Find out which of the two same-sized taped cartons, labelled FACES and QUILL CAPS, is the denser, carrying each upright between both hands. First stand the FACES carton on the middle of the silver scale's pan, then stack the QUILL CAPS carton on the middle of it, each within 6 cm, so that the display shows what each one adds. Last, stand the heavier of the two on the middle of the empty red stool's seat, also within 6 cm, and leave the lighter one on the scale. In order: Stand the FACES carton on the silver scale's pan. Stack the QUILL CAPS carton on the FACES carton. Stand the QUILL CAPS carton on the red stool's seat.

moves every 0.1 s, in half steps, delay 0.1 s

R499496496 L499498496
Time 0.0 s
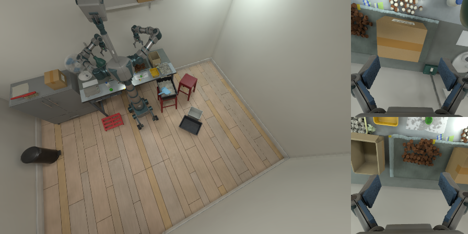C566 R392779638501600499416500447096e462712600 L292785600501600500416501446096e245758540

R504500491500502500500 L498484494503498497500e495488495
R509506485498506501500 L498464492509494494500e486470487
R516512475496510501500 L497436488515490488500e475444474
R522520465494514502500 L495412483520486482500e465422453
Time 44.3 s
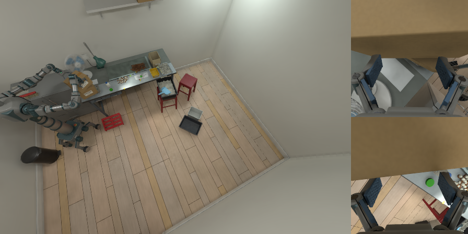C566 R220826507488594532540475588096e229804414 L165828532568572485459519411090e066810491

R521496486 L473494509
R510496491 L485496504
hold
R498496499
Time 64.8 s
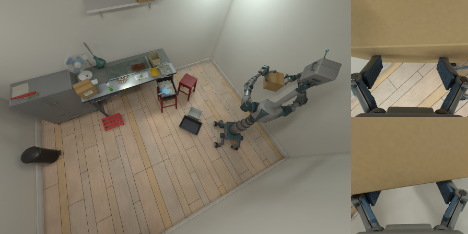C566 R896812537484594530529476593090e917800456 L849813552569572493471520406093e757799502

B549494535
B552494538
B555494540
B559494542
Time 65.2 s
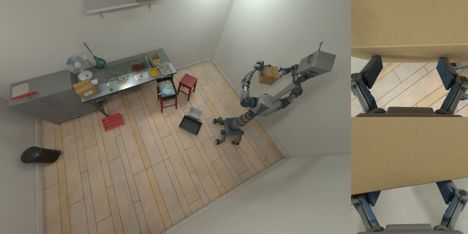C566 R885812570481594528519476595090e915800493 L837813580569572501481519404093e750799521

B562494544
B565494547
B568493549
B570493550
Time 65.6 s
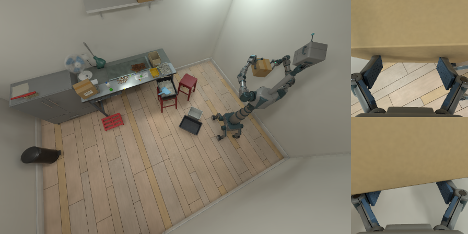C566 R866812610477594525505476597090e906800539 L817813612569572510494519402093e738800543

B571493550
B572493551
B573493553
B574493553
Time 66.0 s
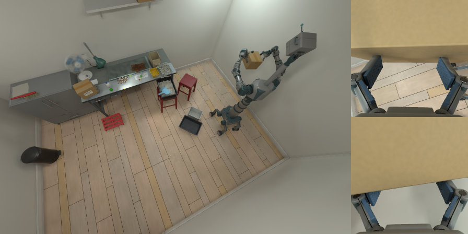C566 R839812651474594521490476597090e888800587 L790813646566572521510519402093e722800565

B575493553
B575493554
B574493554
B574493553
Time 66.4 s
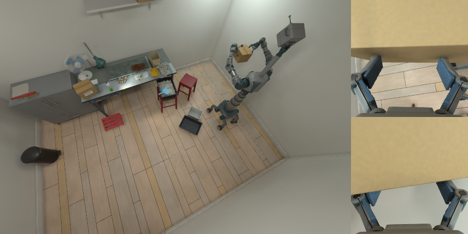C566 R803812689471594516475476594090e862800634 L756813676562572531525519405093e702800585

B573493552
B572493551
B570493550
B568493549
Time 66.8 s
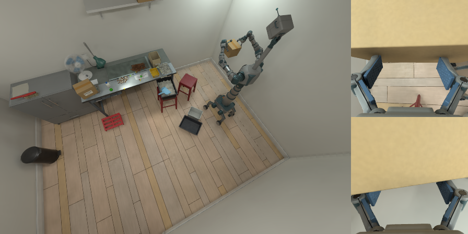C566 R763812720468594512460476589090e831800675 L718813700556572541540519410093e680800602

B566494548
B564494546
B561494543
B558494541
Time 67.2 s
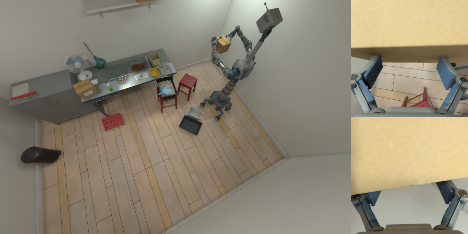C566 R723812742467594507448476582090e798800706 L682813716550572548552519417093e658800613

B555494539
B551494537
B547495534
B543495531
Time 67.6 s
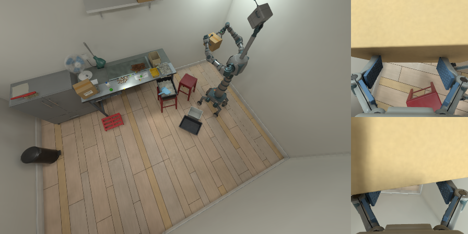C566 R688812755467594503439476575090e768800728 L650813725544572554562519424093e640800620

B539495528
B534496525
B530497522
B526497518
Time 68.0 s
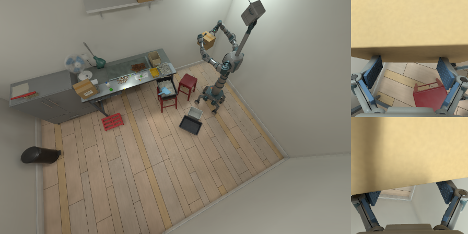C566 R663812762466594500433476570090e746800741 L628813729540572557568519429093e627800623

B521497515
B515498512
B511498508
B506499504
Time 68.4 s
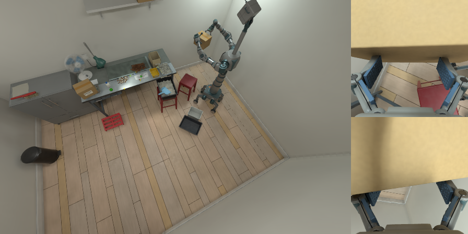C566 R650812765467594499430476567090e735800747 L616813730537572559571519432093e621800625

hold
hold
hold
hold
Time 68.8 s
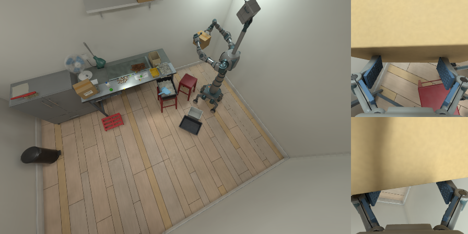C566 R649812765466594499430476567090e735800747 L615813730537572559571520432093e620800625

hold
hold
hold
R481504466497496505500 L522502498
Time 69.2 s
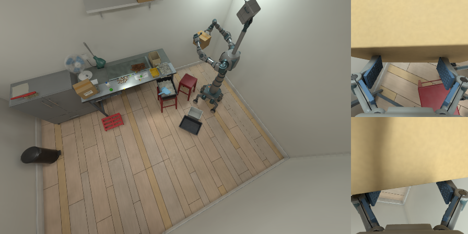C566 R649812765466594499430476567090e735800747 L615813730537572559571519432093e621800625

R473524453497494505500 L516522483506496498500
R465546437 L507544469505496497500
R460560426497494505500 L502556458505496497500
R457566422497492505500 L503564454503494497500
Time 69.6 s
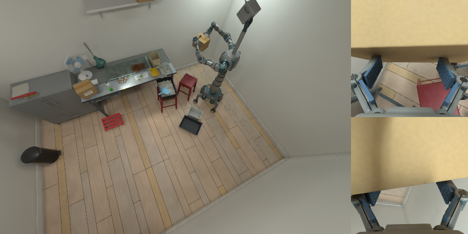C566 R645823758466594499429475565090e735805747 L612824722535572560572520434092e615813616

R460568424495492505500 L503566454503494497500
R460566424495492505500 L503566454503494497500
R460568424495492505500 L503566456503494495500
R458568424495492505500 L501566456
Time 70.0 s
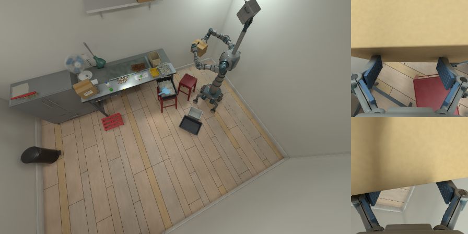C566 R639840747467594497426476562090e734812745 L607841709532572562575520437092e612828602

R458568424495492505500 L501568456505496497500e503550454
R459568422 L499568457503496497500
R459566422495494505500 L501566456503496497500
R457566422495492505500 L499566457503496497500
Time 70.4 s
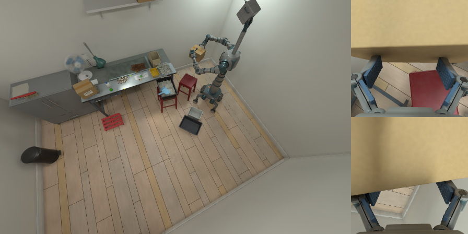C566 R633858735467594496424476560090e730820742 L603858697530572563577520440092e612839588

R458566424495492505500 L499568457503496497500
R459566422 L499568457505496497500
R461566421496494507500 L502568458505496497500
R459566422496494507500 L500568459
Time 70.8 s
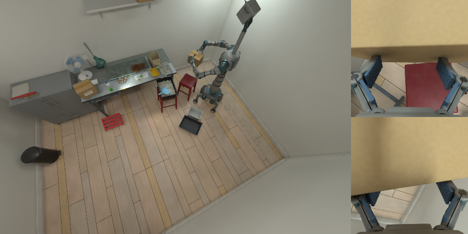C566 R627875724468594495421476557090e724829738 L598876684528571564580520443092e615848575

R460566424495494505500 L498568459503496497500
R456566425495492505500 L498568459503496497500
R459564422 L498566459504496499500e515520471
R460564424494494508500 L498566461504496499500
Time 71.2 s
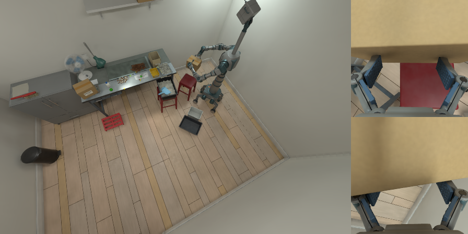C566 R621892712468595494419476554090e717837732 L593893672526571565582520446092e618853565

R459564422493494506500 L498566461
R457564422495494505500 L498568461503496497500
R457564422495494505500 L496568462504496499500
R459562422496494507500 L496568462504496499500
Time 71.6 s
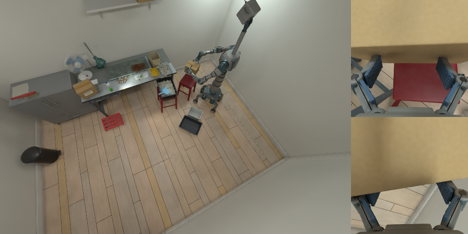C566 R615910701469595492417476550090e710845723 L589910659523571566584520449092e622857558

R460562424494494508500 L496566462504496499500
R460562424493494506500 L497568464503496497500
R458558426495494505500 L495564466504496499500
R462548433495494505500 L499554473504496499507
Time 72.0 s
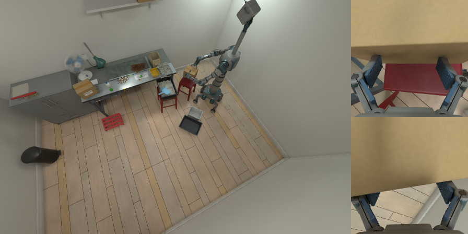C566 R609927690469595491415476547090e701851711 L584927647520571567586520453091e626860556

R470534440 L504540484504498499500
R473518451495496505500 L507526496
R477506458 L509514504504500499500
R483494467 L512502513
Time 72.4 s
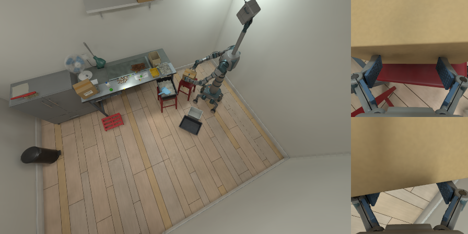C566 R605936684469595491414476544090e696853703 L582936641519571568587520455092e627861557

hold
hold
L516486523
R488484476
R488488476 L516492523
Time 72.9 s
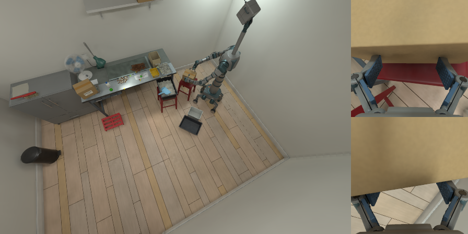C566 R605936684469595490414476545090e695854703 L582937640519571568587520455092e628861558

R488492476 L516496523
R488494476 L516498523
R488494476 L516498523
R488494476 L516498523
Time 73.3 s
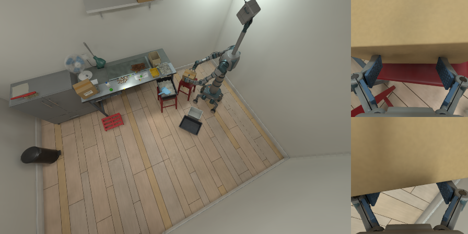C566 R605938684469595490414476544090e695854702 L582939640519571568587520455091e628862560

R487492474 L516498523
R488494476 L516498523
R490496476493500506500 L516498523
R504494501500500500500 L504492499500500500500
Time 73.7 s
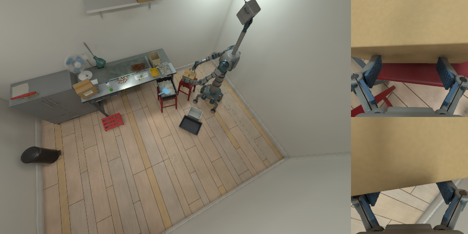C566 R605940684469594490414476544091e694854700 L582941640518571568587521455092e628862562

R504492501 L504488501
L505490503500500500490
hold
L505494505500502500500
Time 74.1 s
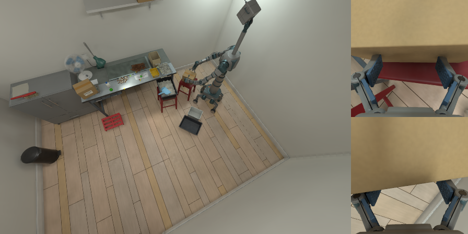C566 R605939684469595491413476544090e694854701 L582940639518571568588520456087e628862560

L504494507500502500506
R505496503 L505496505
R509496512 L498496494
R517496525500502500506 L491492480500500500506
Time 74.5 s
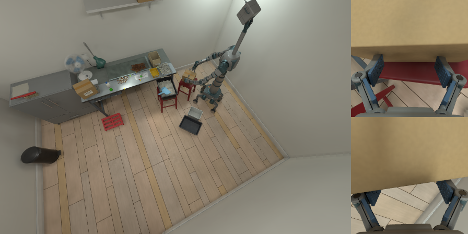C566 R605939684469595490413476544090e695854701 L582941639518571568587520455090e628861561

R521494534 L485490467500500500500
R524484537 L483482459
R529464540 L484466455
R533446541 L486448452
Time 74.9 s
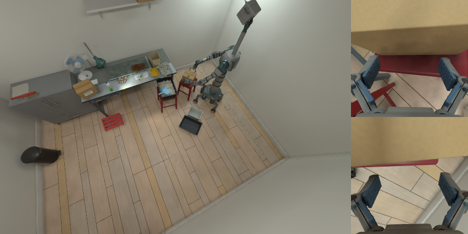C566 R610937691469595491414476545096e701853709 L578938632518571568587520455095e627860554

R536436542 L486434448
R542430533 L497430449
R546428511 L518428458
R551426491 L536426464
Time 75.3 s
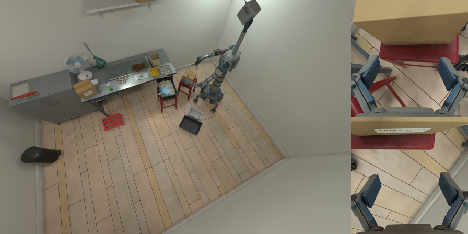C566 R618924699469595491414476545096e711848721 L576925621518572567587520456095e628857537

R554426484 L545426466e510472421
R552430485 L543428468
R546438486 L538436472
R538448488 L531446475
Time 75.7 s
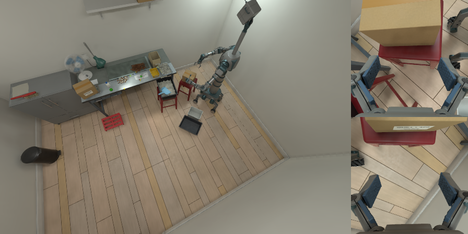C566 R628909696468594491414475545096e721844728 L585910614518572568587520456095e631850521

R527460491 L524460481
R517474495500498500500 L516472490
R510486497 L509486496
hold
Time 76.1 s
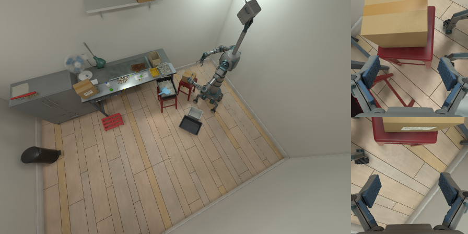C566 R633902694468594491414475544096e724842730 L589903611518571568587520456095e632847515

hold
hold
hold
R502498501 L502498501
R503498503 L501498504
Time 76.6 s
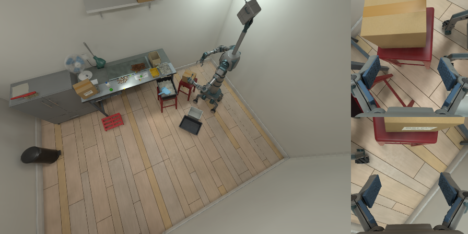C566 R633902695469594491414476544096e724842730 L589903611519571568587520456095e632847515

hold
hold
L502496501
hold
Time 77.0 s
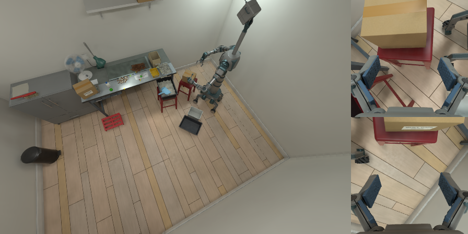C566 R634902695469595491414476544096e724842730 L589903611519571568587520456095e632847516

hold
hold
hold
hold
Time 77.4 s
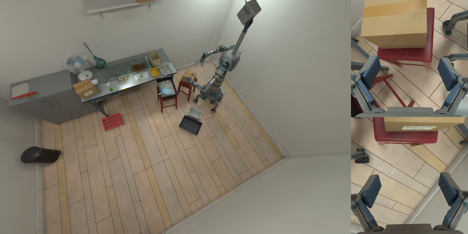C566 R634902695469595491414476544096e724842730 L589903611519571568587520456095e632847516

hold
hold
hold
hold
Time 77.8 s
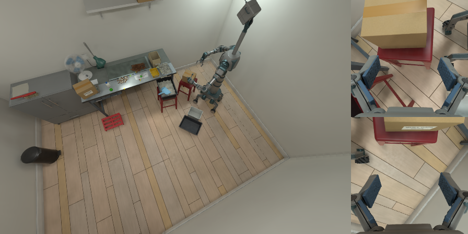C566 R634902695469595491414476544096e724842730 L589903611519571568587520456095e632847516

done
